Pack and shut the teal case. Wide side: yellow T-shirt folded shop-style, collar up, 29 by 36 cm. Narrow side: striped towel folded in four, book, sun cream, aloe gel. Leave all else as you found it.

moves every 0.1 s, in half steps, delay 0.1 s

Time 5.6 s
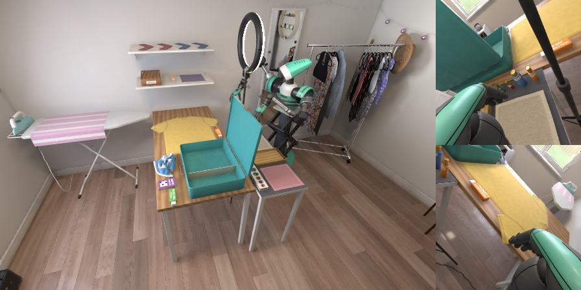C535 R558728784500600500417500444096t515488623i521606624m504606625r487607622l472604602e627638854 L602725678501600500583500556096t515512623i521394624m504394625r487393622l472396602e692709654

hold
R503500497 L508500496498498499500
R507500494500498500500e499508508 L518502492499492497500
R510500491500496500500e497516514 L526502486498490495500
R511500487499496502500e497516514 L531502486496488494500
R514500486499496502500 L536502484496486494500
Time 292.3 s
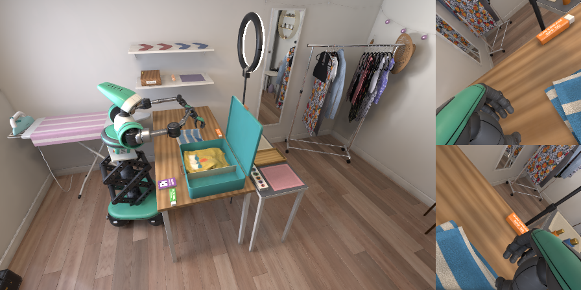C535 R462749676493600495583509556032t515524624i521570625m504570625r488571621l472572609e423701579 L432749731491600497407491463031t515476625i521430626m504430626r487430621l472427609e330708712

hold
hold
hold
hold
hold
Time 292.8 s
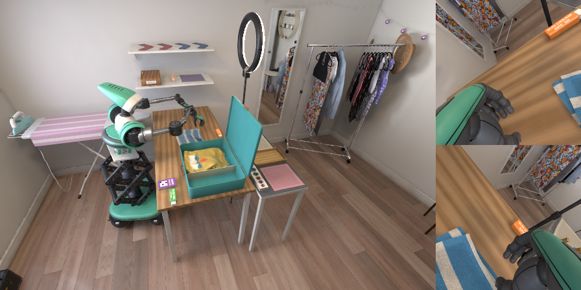C535 R460749680493600495581509558032t515524624i521570625m504570625r488571621l472572609e427701584 L429749734492600497409491460031t515476624i521430626m504430626r487430621l472427609e327708712

hold
hold
hold
hold
R500498500 L500498500
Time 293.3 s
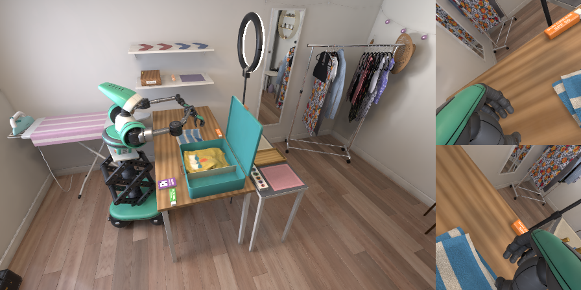C535 R460749680493600495581509558032t515524624i521570625m504570625r488571621l472572609e427701583 L429749734492600497409491461031t515476625i521430626m504430626r487430621l472427609e328708712

R500496500e507508498 L500496500e500510506
Re510514497 Le501516509
Re511520498 Le500522511
R500490500e513518499 Le502520511
Re515526499 L498496499e503528514
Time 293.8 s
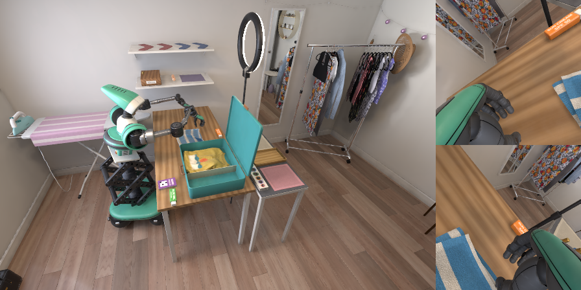C535 R460749680493600495581509558032t515524624i521570625m504570625r488571621l472572609e429703583 L429749734492600497409491461031t515476625i521430626m504430626r487430621l472427609e328711714

Re517526500 L498494499e503530514
Re516528502 Le505532515
Re516530504 Le507534515
Re516532504 Le508534514
Re516530504 L499496497e508534514
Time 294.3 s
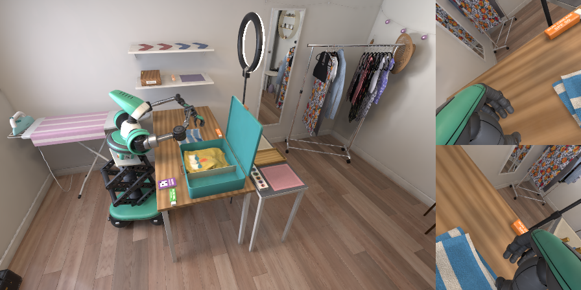C535 R460749680493600495581509558032t515524624i521570625m504570625r488571621l472572609e433711583 L429749734492600497409491460031t515476625i521430626m504430626r487430621l472427609e329720718

Re513528505 L498496499e510532512
R498500499e512528507 L498500499e511530511
Re511524506 L500498500e510524508
R498502499e509522505 Le510522508
Re507516505 L501500498
